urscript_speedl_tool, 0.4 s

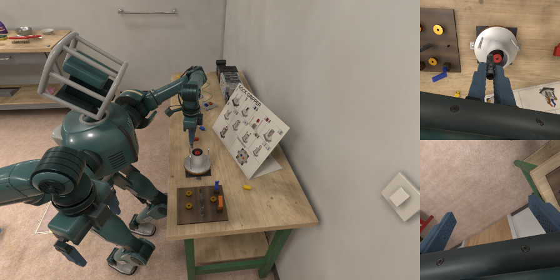R -230 488 237, 0 100 0, 29 0 96, 110. L -58 613 713, 0 100 -1, 8 1 100, 12. Base. Camera 820, 2 66 75, 100 -3 0

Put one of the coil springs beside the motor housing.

speedl(in_tool([0.000, 0.000, 0.000, 0.00, 0.00, 0.00]), a=5) # right
rq_move(0) # right
speedl(in_tool([0.046, 0.107, 0.004, -0.01, 0.01, 0.15]), a=5) # left
rq_move(239) # left
set_base([0.000, 0.000, 0.000])
